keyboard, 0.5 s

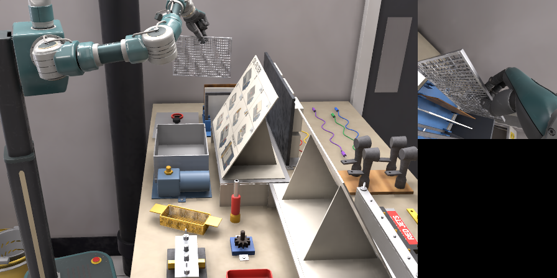R -20 465 1823, 50 87 -3, 4 1 100, 1, tips 15 39 124, 25 56 125, 3 55 125, -10 43 56, -22 42 51. Base. Camera 810, 0 44 90, 100 -1 0

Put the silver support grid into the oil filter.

> a35 f12 s107 k3 e17 j2 x1 thumb -1 0 1
